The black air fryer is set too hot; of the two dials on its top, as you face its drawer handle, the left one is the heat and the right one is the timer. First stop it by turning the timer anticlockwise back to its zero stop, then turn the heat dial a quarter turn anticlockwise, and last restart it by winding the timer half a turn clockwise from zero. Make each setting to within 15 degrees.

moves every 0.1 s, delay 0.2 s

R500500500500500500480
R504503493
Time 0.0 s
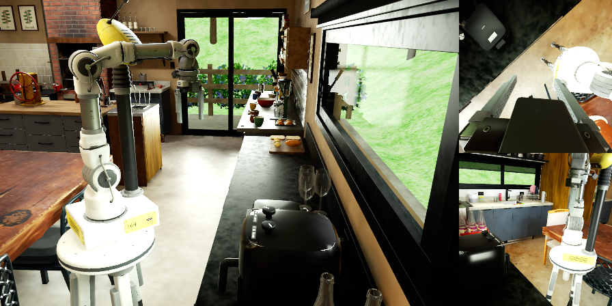C518 R468575562500600500422500438080e393522521

R510507483
R518511470
R525514460
R529516454
R530516451
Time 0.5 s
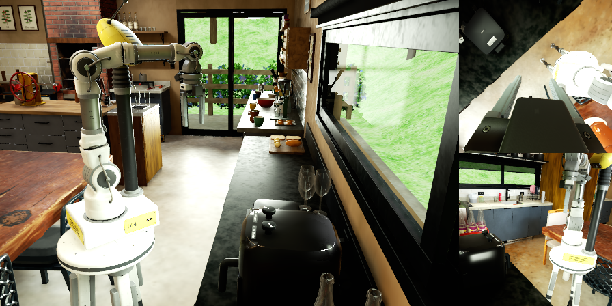C518 R471577557500600500422500438060e394522521

R529516451
R529515451
R530515451
R530514452
R530514452
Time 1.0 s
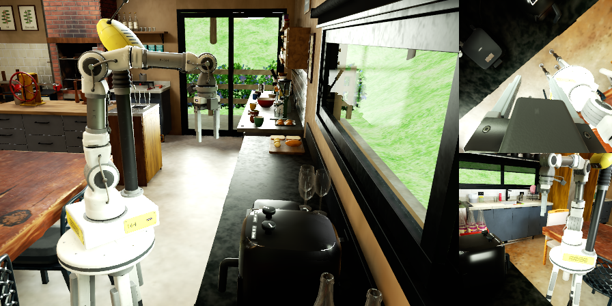C518 R486585531500600501422500438060e400522524

R530514452
R530515451
R530515451e541511505
R530515451
R530515452
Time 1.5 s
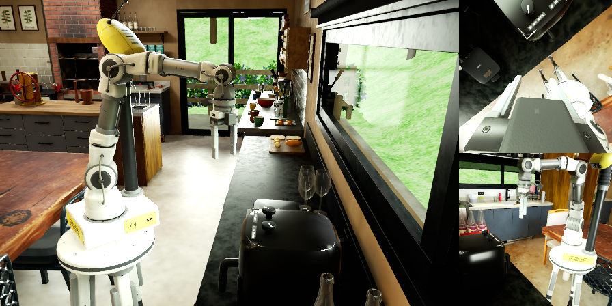C518 R500591511500600501422500438060e416525527

R530516451
R529516451
R529517452
R530519452
R529521453
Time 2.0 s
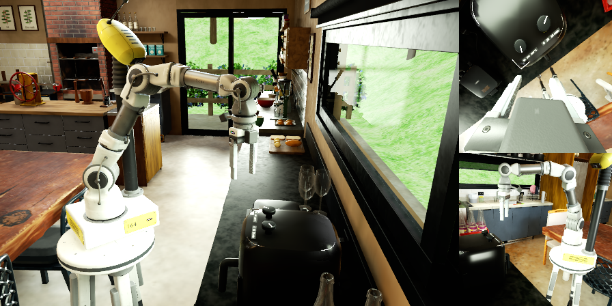C518 R515599485500600500422500438060e437533524

R528524455
R524526460
R520528468
R514525478
R508520489
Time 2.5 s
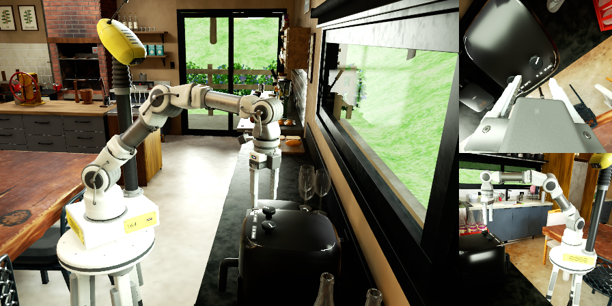C518 R528611464500600500422500438060e456547511

R503512496
hold
hold
hold
R500512502
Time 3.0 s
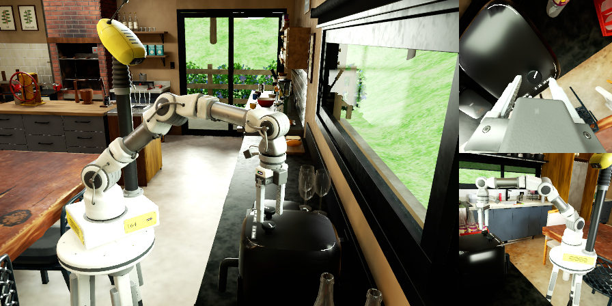C518 R531618459500600500422500438060e460553507

R500524504500499500500
R500530504e504503508
R500526502
R500517501
R500507500
hold
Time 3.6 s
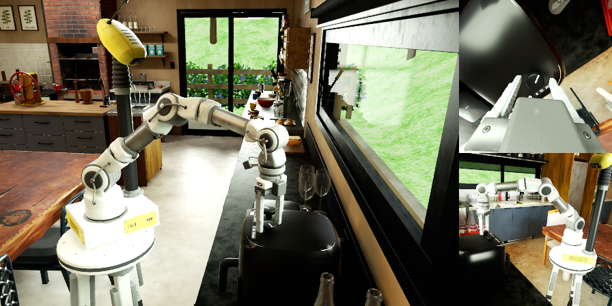C518 R531627461500600500422500437060e462554509

hold
R500500500500500500460
R500500500500500500460
R500500500500500500460
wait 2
R500500500500500500460
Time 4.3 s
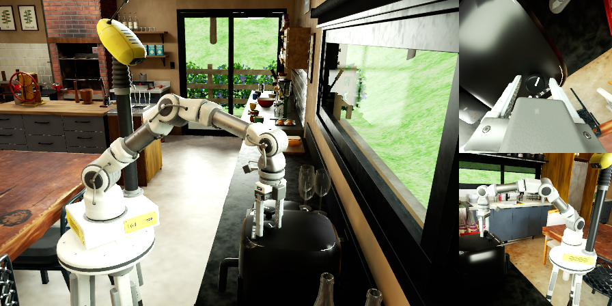C518 R531629461500600500422500437060e462554509

R500500500500500500460
hold
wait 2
R500498500500492500500
R500497500500482500500
R499497500500467500500
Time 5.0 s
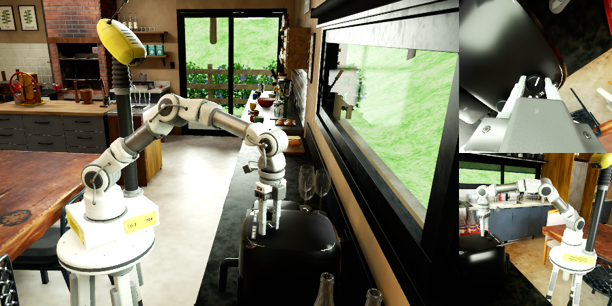C518 R531629461500600500422500437039e462554509

R499497500500456500500
R499497500500450500500
R499497500500450500500
R499497500500457500500
R499497500500467500500
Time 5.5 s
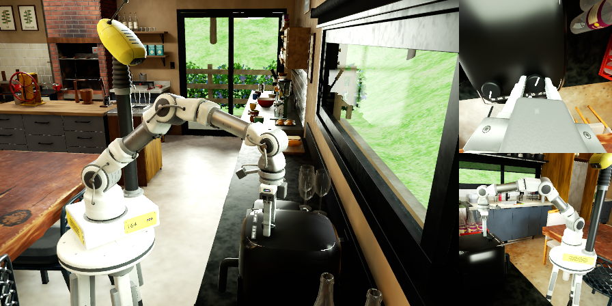C518 R531629461500600500473500404039e460553507

R499497499500478500500
R499497499500487500500
R499497499500494500500
hold
hold
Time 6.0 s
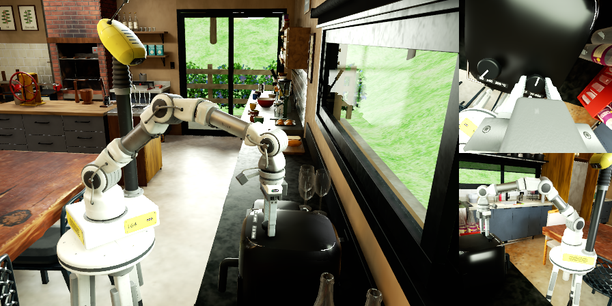C518 R531629461500600500515500401039e459552504

R499500500500500500500
hold
hold
hold
R500500500
hold
hold
hold
R500500500500500500521
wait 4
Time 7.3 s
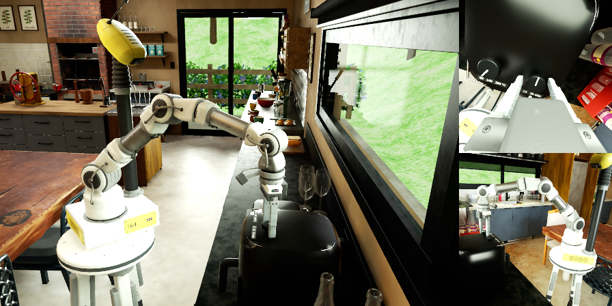C518 R531629461500600500515500401053e459552504

R499492500500499500500
R499480501500498500500
R500471507
R502473518
R504482533
R505491545
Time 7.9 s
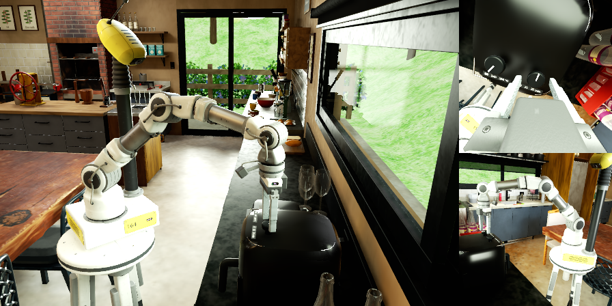C518 R531623461500600500517500401060e457551504

R505504547
R504515540
R503523526
R501525513
R500520503
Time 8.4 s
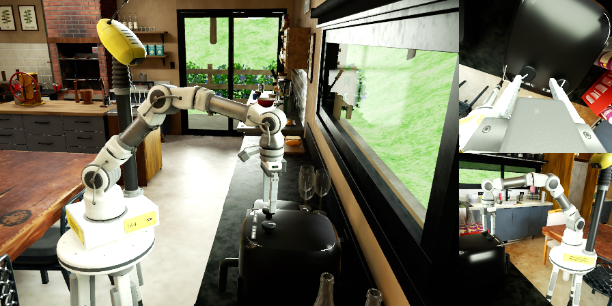C518 R533619478500600500517500401060e455546513

R500511500
hold
hold
R500500500500500500460
R500500500500500500460
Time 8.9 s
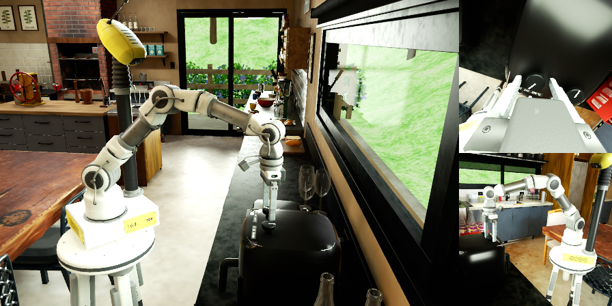C518 R533628483500600500517500401060e456547515

R500500500500500500460
R500500500500500500460
hold
hold
R500500500500492500500
R501500500500481500500
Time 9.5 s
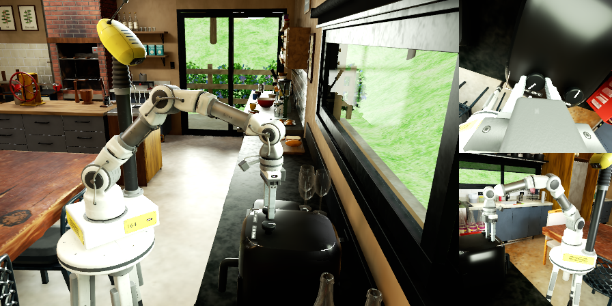C518 R533628483500600500517500401039e456547515

R501500500500463500500
R501500500500449500500
R500500500500439500500e497499491
R500500501500437500500
R500500501500437500500
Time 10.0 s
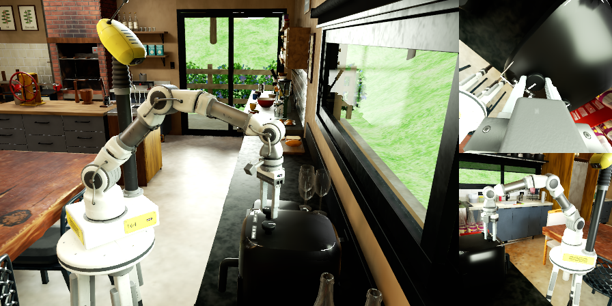C518 R533628483500600500563500423039e455546512

R500500501500439500500
R500500501500450500500
R500500501501465500500
R500500501501481500500
hold
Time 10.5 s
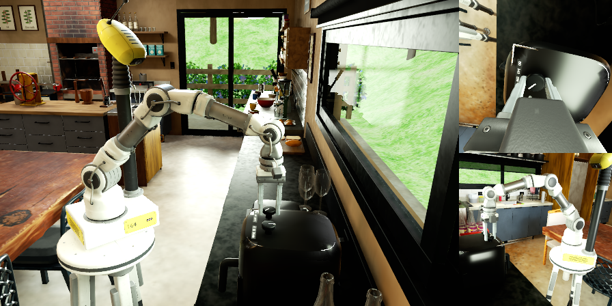C518 R534628483500600499600500500039e453546507

hold
hold
R499500501500500500521
hold
hold
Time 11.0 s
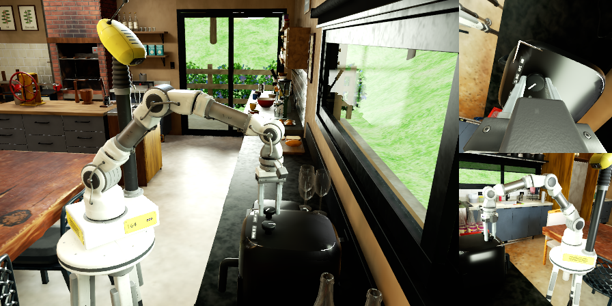C518 R534628483500600500599500517039e453546506

hold
R501494499
R501483499
R500475493
R498475483
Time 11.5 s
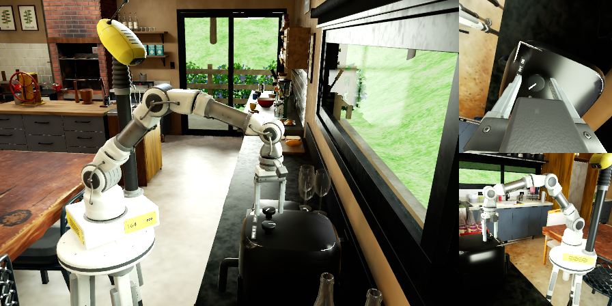C518 R533627483500600500599500517060e453546506

R496482469
R495491456
R495502453
R496514459
R497523473
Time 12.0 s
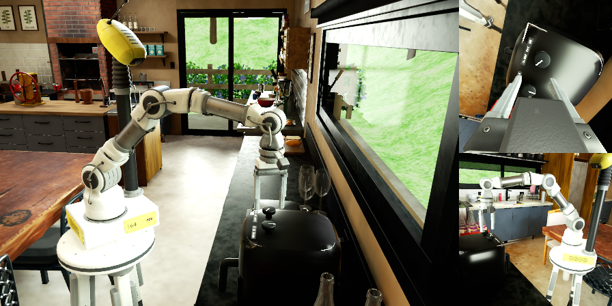C518 R532618470500600500599500517060e452547502

R499526486500500500500
R499521496
R500512500
hold
R500500500
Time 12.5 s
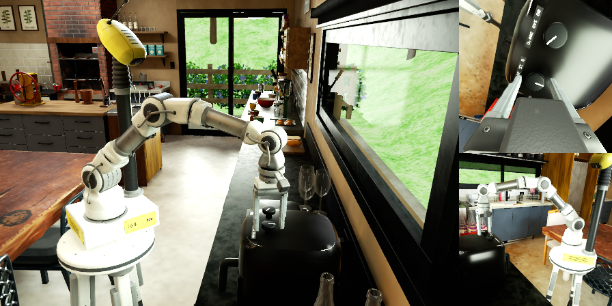C518 R531628461500600500599500517060e454551495

hold
R500500500500500500460
R500500500500500500460
R500500500500500500460
R500500500500500500460
R501500500500500500490
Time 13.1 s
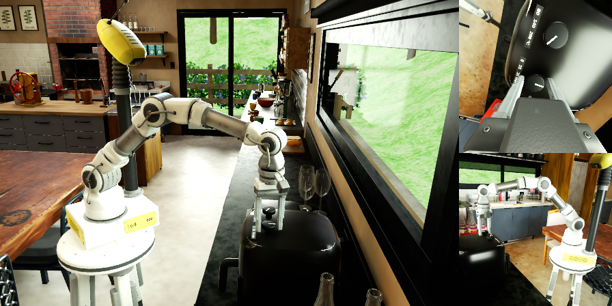C518 R531628461500600500599500517042e454551495

R501500500500500500490
R501500500500500500490
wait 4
R501500500500508500500e503500505
R501500500500519500500
R501500500500537500500
R501500500500551500500
R501500500500560500500
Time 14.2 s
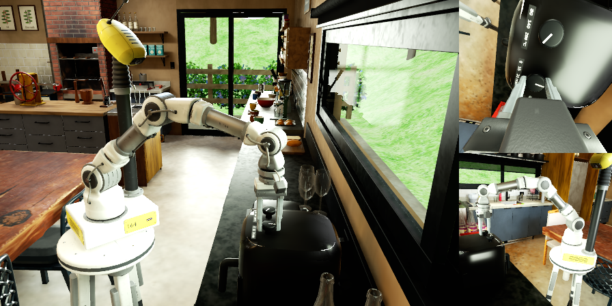C518 R531628461500600500600500502039e455551497

R501500500500562500500
R501500500500564500500
R501500500500564500500
R501500500500563500500
R501500500500563500500e508504513
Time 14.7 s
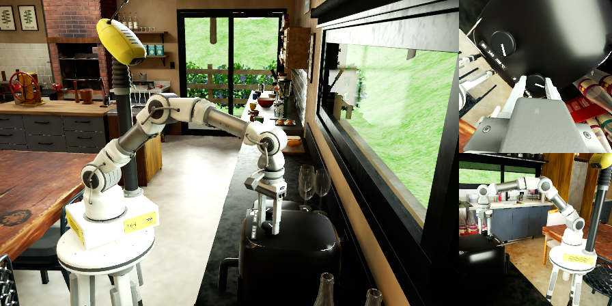C518 R531628461500600500566500425039e457551501

R501500500500563500500
R501500500500563500500
R501500499500563500500
R501500499500563500500
R501500499500563500500
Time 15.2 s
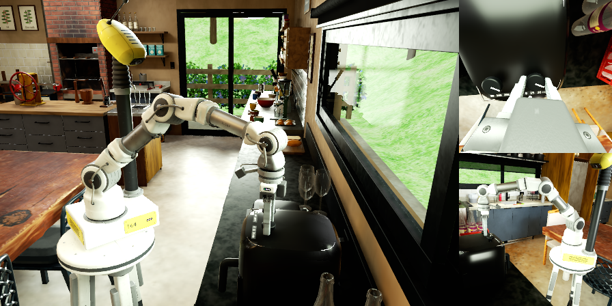C518 R531628461500600500461500408039e459553506

R501500499500561500500
R501500499499550500500
R501500499499536500500
R501500499499520500500
Re504503504
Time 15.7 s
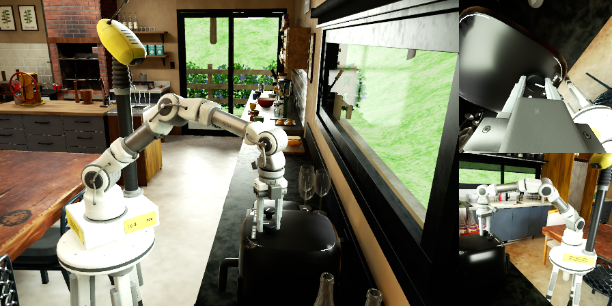C518 R531628461500600500404500471039e462554510

hold
hold
hold
R501500499500500500540
hold
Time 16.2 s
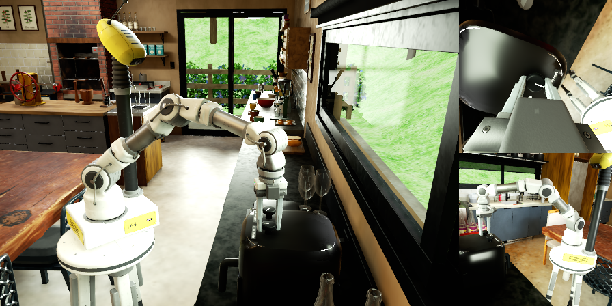C518 R531628461500600500401500488039e463555511

R500501499
hold
hold
hold
R499493500
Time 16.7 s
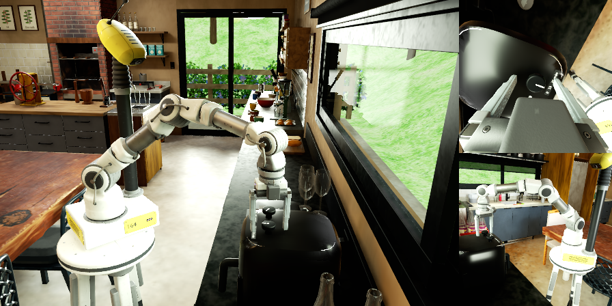C518 R531628461500600500401500488079e463555511

R499479500
R496463502
R490450505
R479448510
R467452516
R462463519
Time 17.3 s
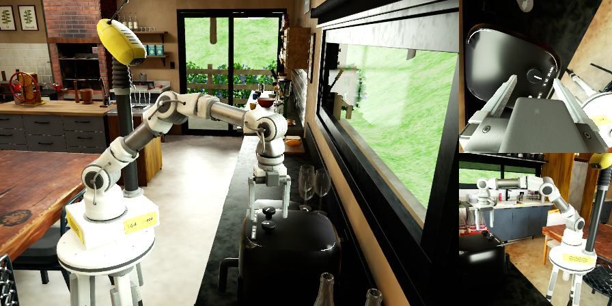C518 R530616461500600500401500488079e460552511

R463474518500500501500
R473486513
hold
R497499502
hold
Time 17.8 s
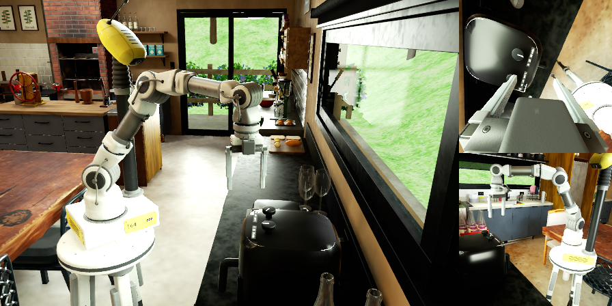C518 R514600469500600500401500488079e444537518

hold
hold
R500500500
hold
hold
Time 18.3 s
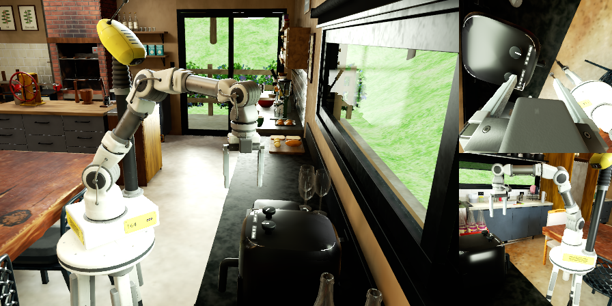C518 R513599469500600500401500488079e444537519

hold
hold
hold
hold
hold
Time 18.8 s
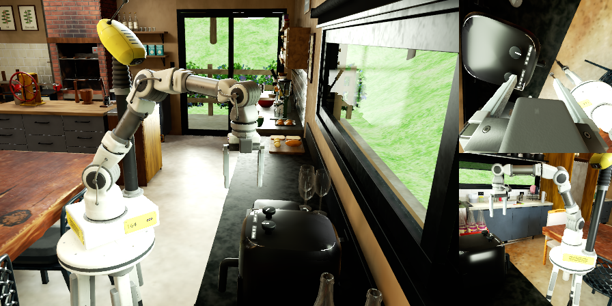C518 R513599469500600500401500488079e444537519

done
